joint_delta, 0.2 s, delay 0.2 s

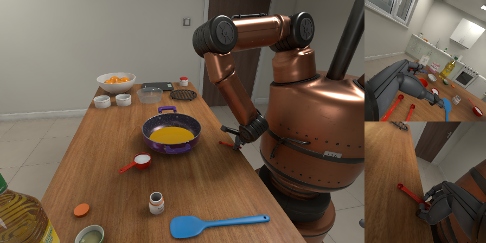R joints 26 75 4 124 99 -51 70, 164 -251 4, -1 -26 -97, -99 -13 5, 4, tips 14 26 90, 15 48 92, 5 37 57, -8 35 51. L joints 22 68 4 86 93 57 -81, 576 72 210, -5 -98 -18, -100 5 0, 81, tips 13 10 103, 18 -89 104, 3 -89 105, -11 -90 102. Torso joints 211. Camera 853 -67 501, -73 -48 -49, -56 83 2

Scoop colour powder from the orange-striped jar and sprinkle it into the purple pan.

R483461504550498474411496t500503499i501497499m500500499r500500499
